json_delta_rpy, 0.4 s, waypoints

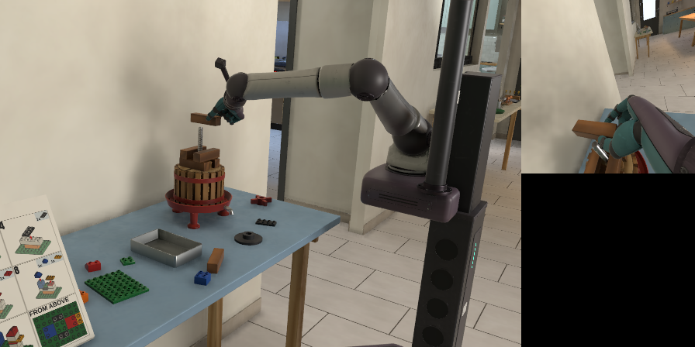R 615 236 334, 79 2 -61, 1 -100 -2, 12, tips 15 28 124, 16 66 125, 7 45 63, -10 42 56, -22 42 51. Base. Camera -402 1540 620, 52 -81 -27, -83 -55 5

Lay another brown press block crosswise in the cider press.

{"arm": {"position": {"x": 4.6, "y": -11.1, "z": -66.5}, "rotation": {"roll": 0.2, "pitch": -0.3, "yaw": -1.0}, "grip": 0.00, "thumb": {"thumb_x": 1.7, "thumb_y": 13.9, "thumb_z": -3.9}, "index": {"index_x": 1.8, "index_y": -14.0, "index_z": -4.0}, "middle": {"middle_x": 0.0, "middle_y": -0.5, "middle_z": 0.7}, "ring": {"ring_x": -0.2, "ring_y": 0.3, "ring_z": -0.4}, "little": {"little_x": 0.7, "little_y": -0.9, "little_z": 0.8}}, "base": {"forward": 0.1, "left": 0.1, "turn_left": 0.0}}
